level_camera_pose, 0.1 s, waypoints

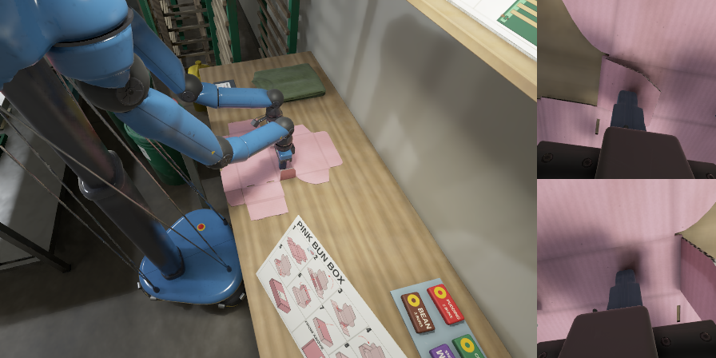R 48 955 772, 0 100 0, 25 0 -97, 0. L 13 935 908, 0 100 0, 25 0 -97, 0. Base. Camera 970, -1 81 59, 100 1 0
R512739443500600500525500403000 L503734477500600500525500403000 B500500500

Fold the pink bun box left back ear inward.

R512741443500600500525501403000 L504737476500600499525499403000
